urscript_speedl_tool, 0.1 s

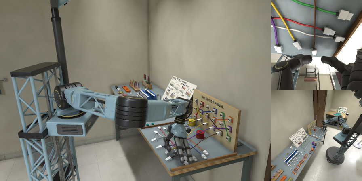R 179 672 979, -27 94 -22, 45 -8 -89, 24, tips 0 -25 158, 30 125 157, 0 23 160, -30 124 157. Base. Camera 719, -1 29 96, 100 4 0

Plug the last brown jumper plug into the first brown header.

speedl(in_tool([-0.005, -0.015, 0.086, 0.08, -0.03, 0.23]), a=5)
rq_move(214)
set_thumb([0.000, 0.000, 0.000])
set_index([0.000, 0.000, 0.000])
set_middle([0.000, 0.000, 0.000])
set_ring([0.000, 0.000, 0.000])
set_base([0.000, 0.000, 0.00])
